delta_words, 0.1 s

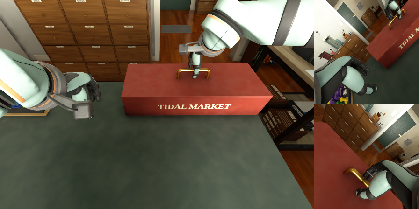R 119 278 395, 0 100 0, 0 0 100, 35, tips 13 16 104, 18 63 105, 4 63 105. L -146 244 213, 1 100 8, -1 8 -100, 35, tips 13 -15 104, 18 -63 106, 4 -63 106. Base. Head 0 28. Camera 401, 0 75 66, 100 0 0

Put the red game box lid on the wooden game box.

R right 0 close 10t500505500i500496500m500494500 L open 1t500499500i500500500m500500500
